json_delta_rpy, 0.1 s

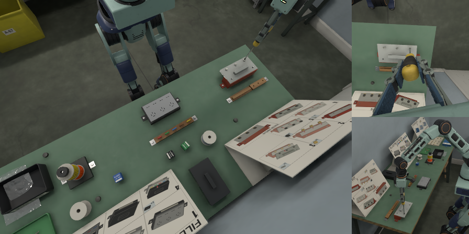R 425 374 212, 0 0 -100, -30 95 0, 31. Base. Camera 681 -218 701, -26 21 -94, 52 85 5

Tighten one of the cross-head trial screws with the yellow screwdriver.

{"arm": {"position": {"x": -0.3, "y": -1.5, "z": -0.2}, "rotation": {"roll": 0.1, "pitch": 0.1, "yaw": -11.1}, "grip": 0.18}}
